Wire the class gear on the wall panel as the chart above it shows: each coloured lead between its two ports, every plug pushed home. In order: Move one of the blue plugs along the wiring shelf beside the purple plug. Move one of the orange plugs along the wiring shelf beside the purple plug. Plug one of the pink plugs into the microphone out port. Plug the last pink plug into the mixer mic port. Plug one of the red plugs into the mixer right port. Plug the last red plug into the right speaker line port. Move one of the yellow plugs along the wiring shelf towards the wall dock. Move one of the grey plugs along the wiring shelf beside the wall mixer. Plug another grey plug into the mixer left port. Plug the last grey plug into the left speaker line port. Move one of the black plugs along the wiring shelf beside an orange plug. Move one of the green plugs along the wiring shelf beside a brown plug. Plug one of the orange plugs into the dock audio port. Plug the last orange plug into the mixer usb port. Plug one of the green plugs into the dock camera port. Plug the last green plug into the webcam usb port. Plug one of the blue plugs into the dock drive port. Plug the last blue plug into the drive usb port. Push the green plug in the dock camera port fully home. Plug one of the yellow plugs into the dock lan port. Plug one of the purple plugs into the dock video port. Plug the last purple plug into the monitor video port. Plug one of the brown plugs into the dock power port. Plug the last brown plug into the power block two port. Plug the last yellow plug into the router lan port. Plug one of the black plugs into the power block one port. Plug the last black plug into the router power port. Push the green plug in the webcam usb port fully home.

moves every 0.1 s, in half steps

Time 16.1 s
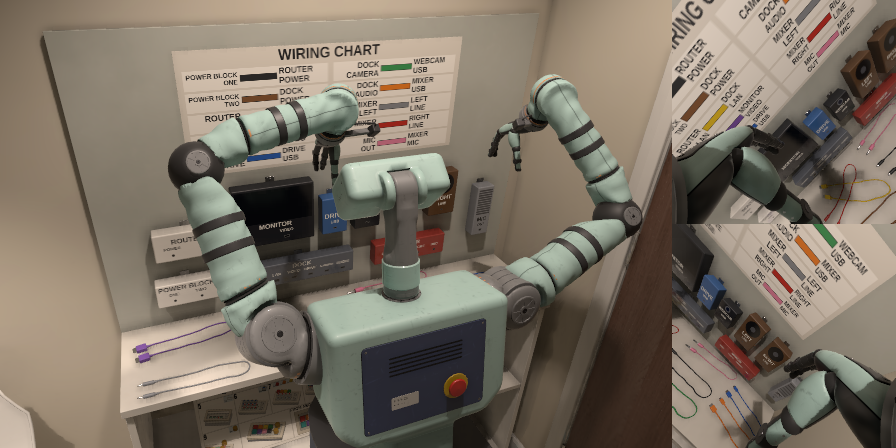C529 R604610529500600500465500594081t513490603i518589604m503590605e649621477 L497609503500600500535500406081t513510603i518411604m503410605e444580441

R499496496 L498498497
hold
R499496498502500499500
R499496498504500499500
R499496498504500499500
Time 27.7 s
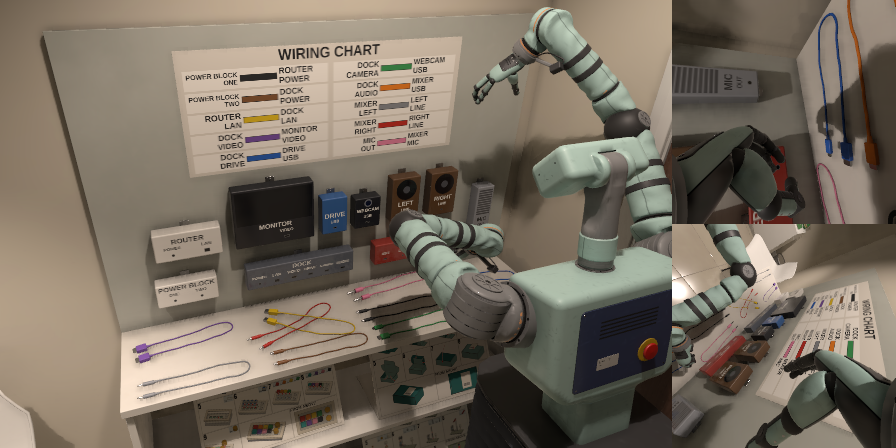C529 R604580564512585552402518493081t513490603i518589604m503590605e668587522 L588705568440577521470503405013t514478591i514443592m505463562e545644504

L492586513502498499500
L494568509e517544500
L496538505
hold
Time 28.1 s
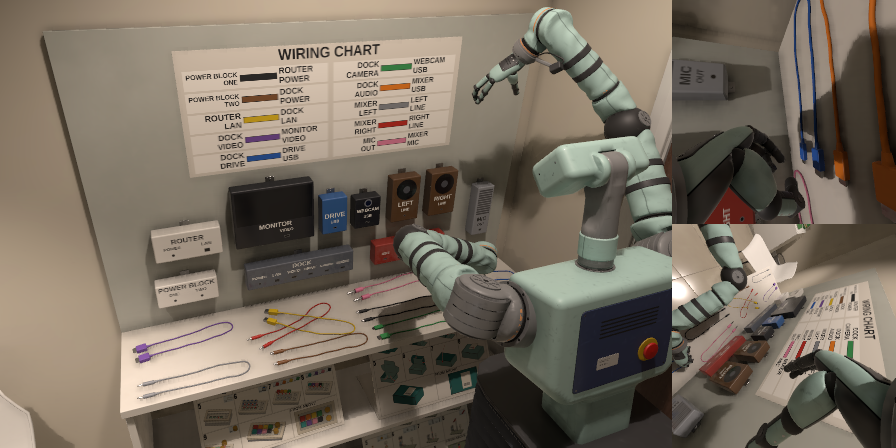C529 R604580564512585552402518493081t513490603i518589604m503590605e668586522 L587721570440577521471503404013t514478591i514443592m505463562e549654504

L499498498500500500500
hold
L499500498
L499516498
L499534498499500498500
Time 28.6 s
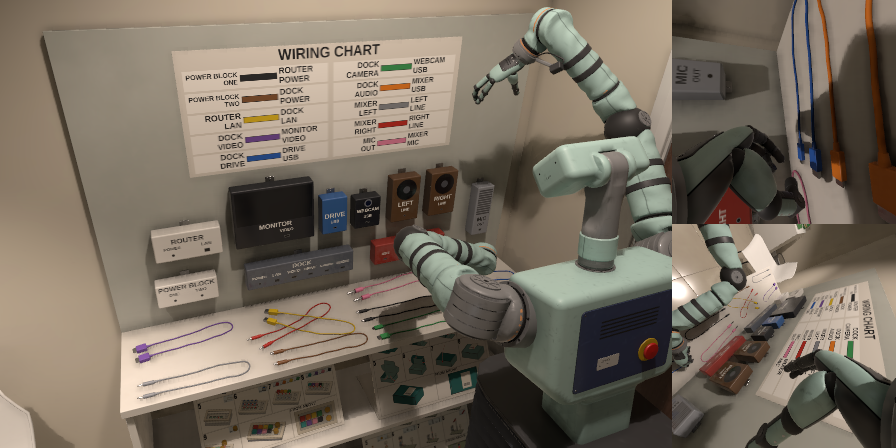C529 R604580564512585552402518493081t513490603i518589604m503590605e668586522 L587722571440577521471503404013t514478591i514443592m505463562e549655504

L501536497
L501530497
L499522498502498499500
L501516497
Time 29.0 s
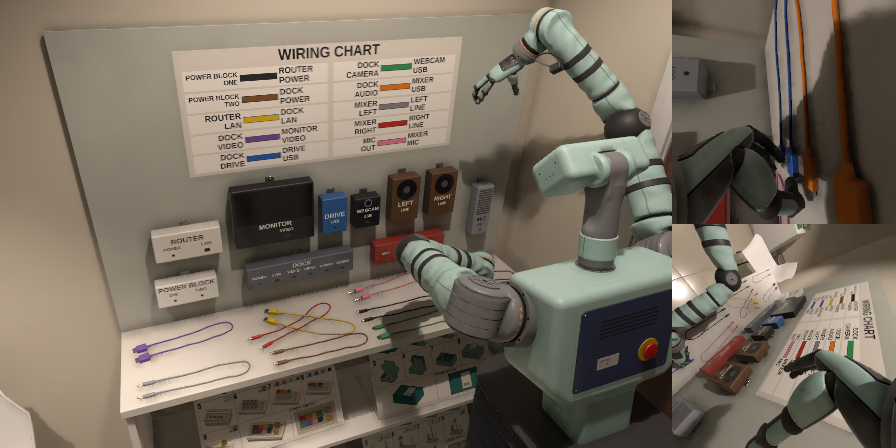C529 R604580564512585552402518493081t513490603i518589604m503590605e668586522 L587730571440577520471503404013t514478591i514443592m505463562e551661504

L501512497
L499510498
hold
hold
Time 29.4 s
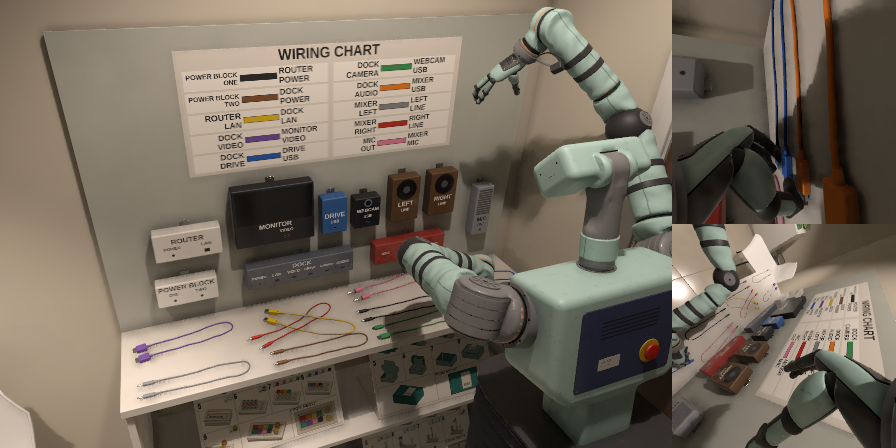C529 R604580564512585552402518493081t513490603i518589604m503590605e668586522 L587731571440577521472504404013t513478590i514443592m505463562e551662504

Lt502501501
hold
Lt502498501i500502500
L499506496t502496501i501505501
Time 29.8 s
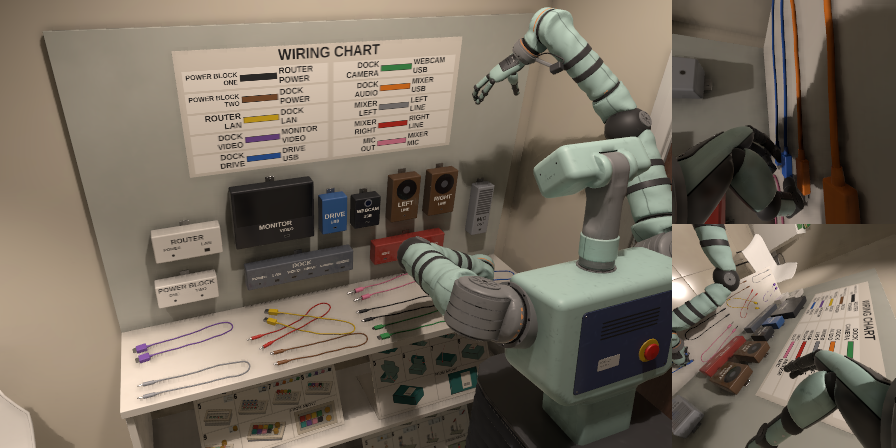C529 R604580564512585552402518493081t513490603i518589604m503590605e668587523 L587731571440578521472504404012t513478590i514443591m505463562e551662504

L499504496
L499504498
Lt502498500i501505500
Lt502500500i501505500
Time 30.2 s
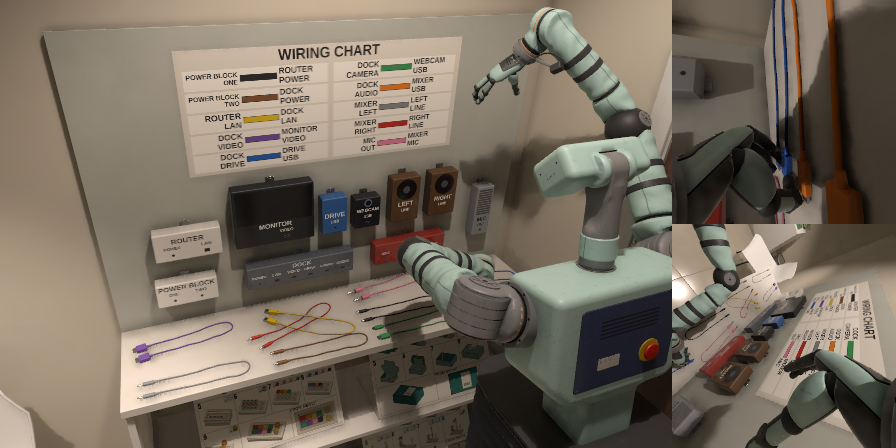C529 R604580564512585552402518493081t513490603i518589604m503590605e668587522 L587731571440578521472504404008t513475590i514445592m505463562e551662504

Lt501501500i500502499
Lt501497498i501506497m500500498
Lt502493497i502509496m500500497
Lt502490496i502511495
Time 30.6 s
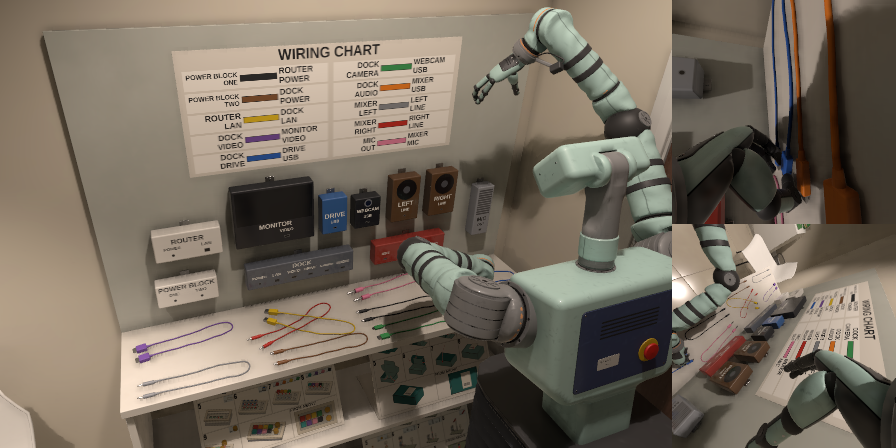C529 R604580564512585552402518493081t513490603i518589604m503590605e668586522 L587731571440578521472504404006t513474589i515449590m506463560e551662504

L499494496t503485493i503514493m500500497
L499482496t503482491i503516491m500500497
L498464497t504480490i504517491e493474505
L499448496t503484492i503513494m500500497
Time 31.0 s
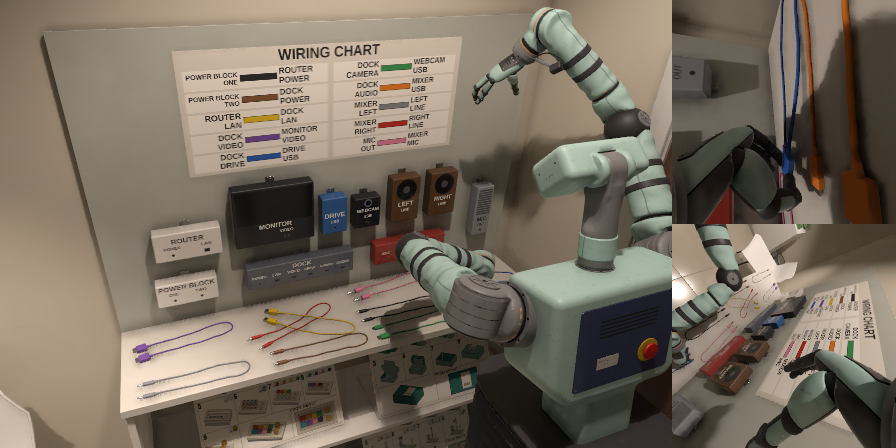C529 R604580564512585552402518493081t513490603i518589604m503590605e668586522 L587727571440578521471503404005t514474591i515449591m506463557e550659504

L503428491t502488494i502510496
L505410487t501490495i501508497m500500498
L506400484t502488493i502510495m500500498e483436500
L506396481t502486492i503512493m500500498e487432499
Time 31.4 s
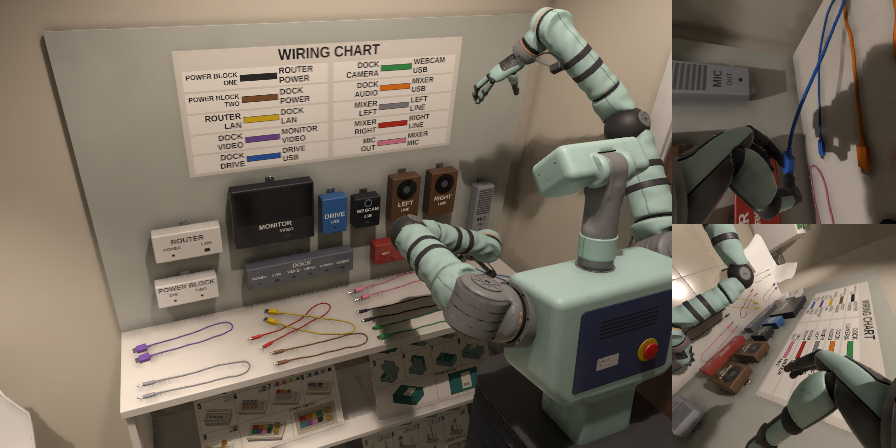C529 R604580564512585552402518493081t513490603i518589604m503590605e668586522 L588707568441578521471504404005t514474591i515449591m506463554e546647504

L505426487t502484491i503514492m500499498
L501470494t502482489i501516490
hold
Lt504487493i500512493m500499499
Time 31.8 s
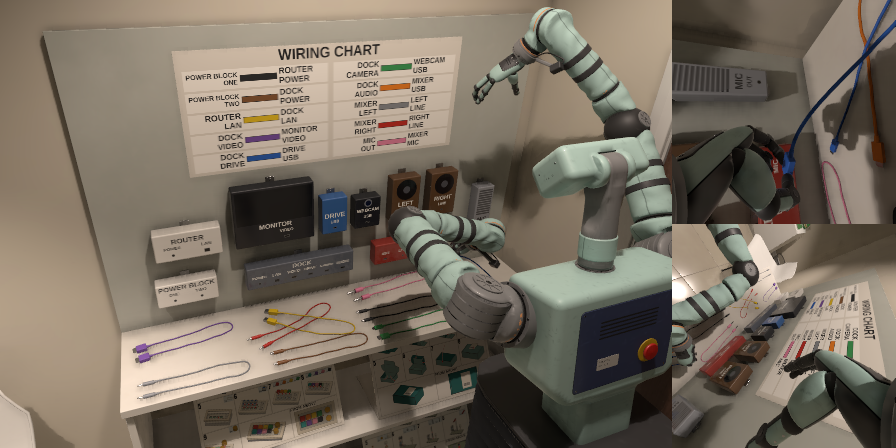C529 R604580564512585552402518493081t513490603i518589604m503590605e668587522 L588701567440578520471503404005t513473590i517449592m506462553e545641504

Lt504491495i500508495
hold
L502494496i501508496
L501494494
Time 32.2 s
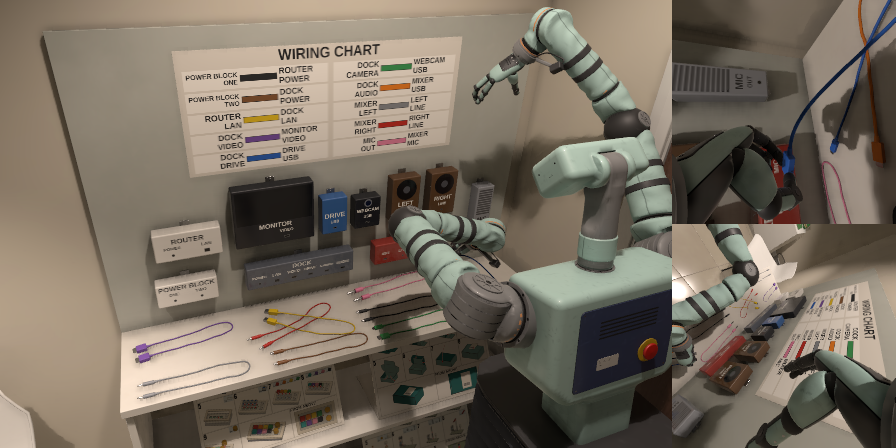C529 R604580564512585552402518493081t513490603i518589604m503590605e668587522 L589701567440578520471503404006t515474590i515449591m506461552e545641504

hold
hold
L495464496499500503500
L491428494501500504500
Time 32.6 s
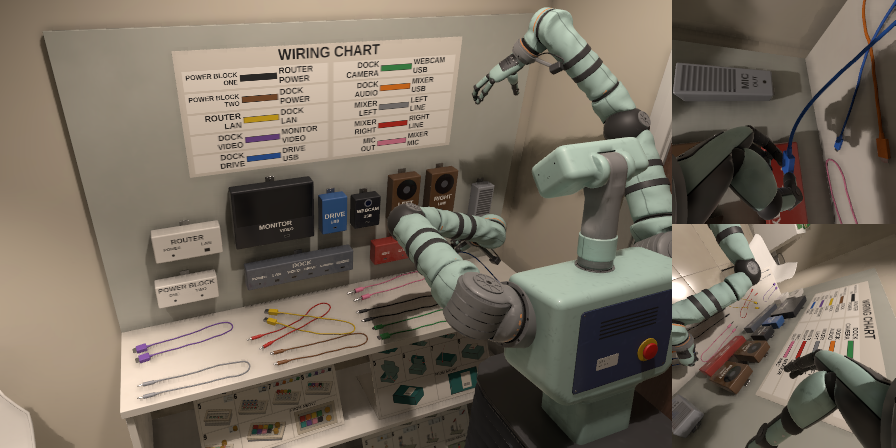C529 R604580564512585552402518493081t513490603i518589604m503590605e668587522 L588695567439577520471503404006t515474590i515449591m506461552e544639504

L488410494499498506500
L485400493500496507500t501488493i502510495m500501501
L485396493500498507500t501486492i502512494
L487396495500498507500t502484491i503514493e499438484
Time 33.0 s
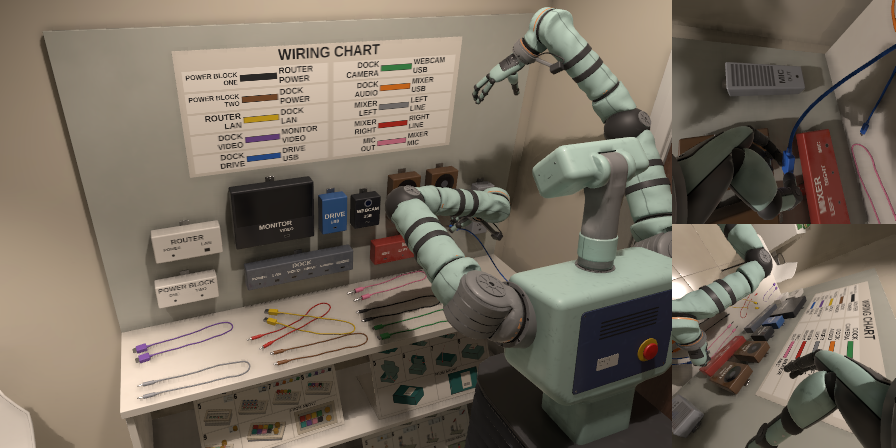C529 R604580564512585552402518493081t513490603i518589604m503590605e668587522 L585677566436574520472502404005t515474590i515449591m506462553e542627501

L487396495500496507500t502482489i503515491
L485396493500496510500t502486492i503512493m500500499
L485398493500498510500t501490495i502508496
L483396497501498509500t501488494i500510495
